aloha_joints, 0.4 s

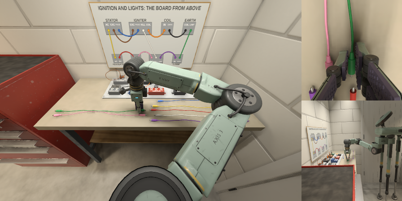R joints 53 104 -76 119 -71 95 -21, 623 66 19, 0 0 -100, 100 0 0, 11. Torso joints 486. Base. Head 0 43. Camera 239 0 441, 73 0 -68, 0 -100 0
[0.925, 1.818, -1.322, 2.078, -1.234, 1.657, -0.368, 0.09, 0.486, 0.000, 0.000, 0.000, 0.001, 0.750]

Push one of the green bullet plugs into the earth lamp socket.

[0.929, 1.844, -1.281, 2.057, -1.197, 1.683, -0.373, 0.00, 0.486, 0.000, 0.000, 0.000, 0.001, 0.750]
